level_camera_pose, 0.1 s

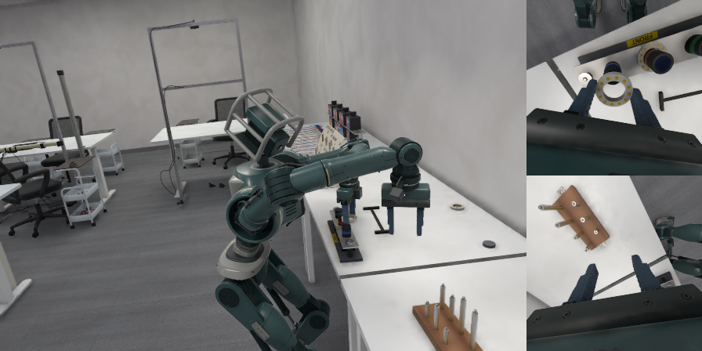R 314 479 873, 1 100 1, -95 1 32, 55. L 245 605 1238, 0 100 1, 52 -1 85, 55. Base. Camera 747, -3 32 95, 99 11 0
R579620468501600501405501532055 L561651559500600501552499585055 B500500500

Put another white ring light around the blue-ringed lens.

L559653560499600501557500582045
